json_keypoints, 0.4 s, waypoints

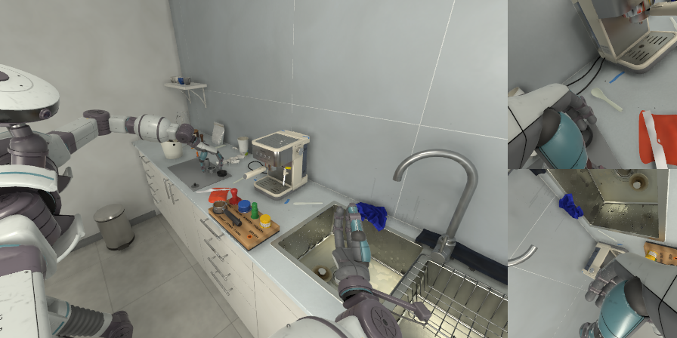R 682 -590 325, 52 49 70, 47 53 -71, 36, tips 21 30 153, 34 86 155, 9 86 155. L 768 305 106, -4 -2 -100, -98 17 3, 74, tips 22 -11 153, 34 -105 155, 9 -105 154. Base. Camera 217 -811 696, 55 71 -45, 77 -63 -5
{"right": {"points": [619.2, -647.9, 240.1, 668.5, -604.4, 344.4, 694.7, -574.9, 304.6], "thumb": [21.4, 29.7, 153.3], "index": [33.7, 85.7, 154.7], "middle": [8.9, 86.4, 154.8]}, "left": {"points": [772.6, 307.0, 225.9, 721.9, 312.9, 107.5, 814.7, 296.6, 104.5], "thumb": [21.8, -10.6, 153.1], "index": [33.8, -105.4, 155.0], "middle": [9.0, -105.0, 154.3]}, "base": [0.0, 0.0, 0.000]}

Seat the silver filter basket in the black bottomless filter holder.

{"right": {"points": [619.7, -648.0, 240.3, 668.7, -604.8, 344.9, 695.3, -574.8, 304.7], "thumb": [21.3, 29.6, 153.3], "middle": [9.0, 86.3, 154.7]}, "left": {"points": [831.7, 440.6, 183.3, 784.4, 436.0, 63.3, 878.9, 445.9, 63.3], "thumb": [21.9, -10.7, 153.2], "index": [33.7, -105.2, 155.0], "middle": [9.1, -104.8, 154.3]}, "base": [0.0, 0.1, 0.000]}
